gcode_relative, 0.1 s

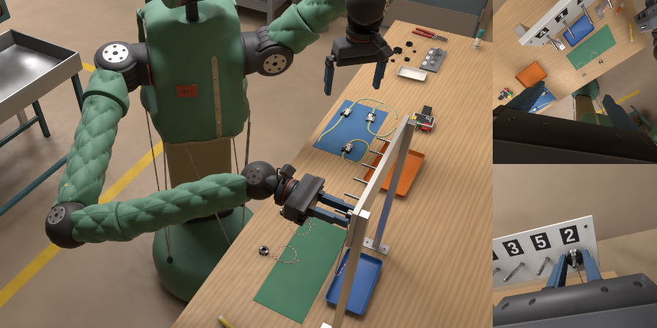R 835 217 427, 67 74 0, 74 -67 0, 29. L 559 318 552, 0 0 -100, 0 -100 0, 110. Camera 1449 -130 1212, -71 15 -69, 21 98 0

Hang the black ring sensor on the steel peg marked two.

T1 G91 G1 X0.0 Y0.0 Z0.0 A0.0 B0.0 C0.0 S45.9
